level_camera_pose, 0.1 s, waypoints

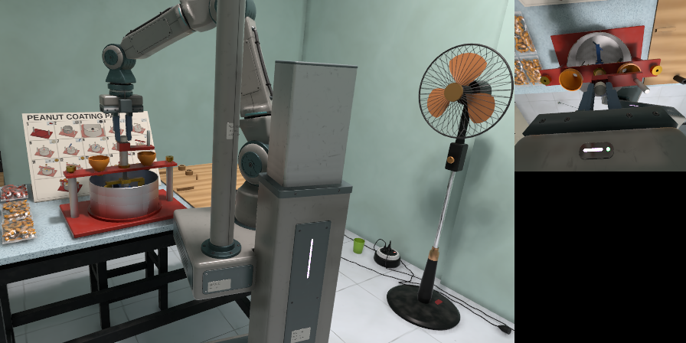R -380 244 1071, 1 100 0, 82 -1 58, 21. Base. Camera 489, 2 29 96, 100 -7 0
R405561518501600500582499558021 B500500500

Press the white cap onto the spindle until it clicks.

R405563518501600500582499558001
